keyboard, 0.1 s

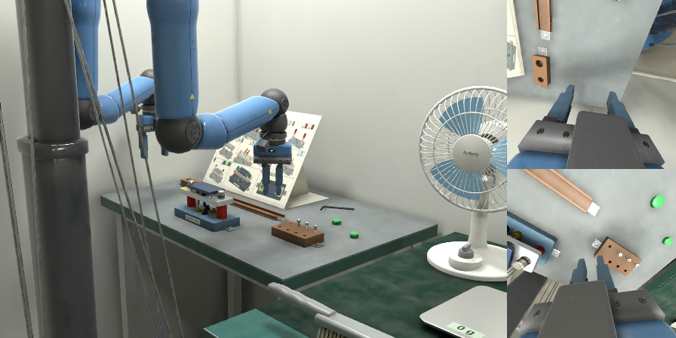R 47 398 1478, -1 100 0, 99 1 -13, 21. L -311 369 1812, 0 100 0, -77 0 -64, 63. Base. Camera 511, 0 23 97, 100 0 0

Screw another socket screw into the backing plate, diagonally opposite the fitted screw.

R> d15 f3 s7 q10
